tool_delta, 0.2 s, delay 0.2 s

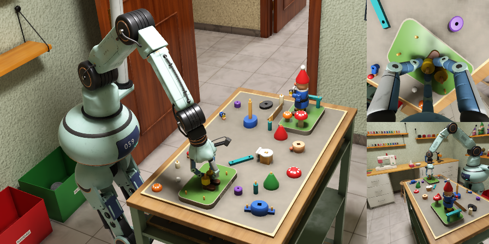R -2 1058 1396, 19 98 11, -41 18 -89, 24, tips 0 -20 146, 18 9 146, -17 10 146. Base. Camera 1126, -5 52 86, 100 9 0

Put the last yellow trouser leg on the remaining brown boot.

R501501500500500500505t500496500i503502500m497502500 B500500500
